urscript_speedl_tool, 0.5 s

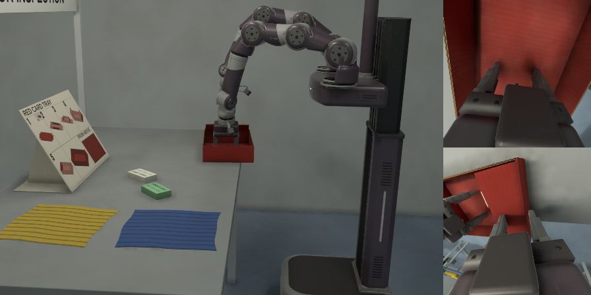R 30 484 2208, 0 97 -26, 0 26 96, 48. L 23 562 2050, 0 96 26, 100 0 0, 70. Base. Camera 580, 0 26 97, 100 -1 0

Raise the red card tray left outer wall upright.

speedl(in_tool([-0.001, 0.003, 0.056, -0.02, -0.01, 0.01]), a=5) # right
rq_move(124) # right
speedl(in_tool([0.000, 0.000, 0.000, 0.00, 0.00, 0.00]), a=5) # left
rq_move(65) # left
set_base([0.000, 0.000, 0.000])
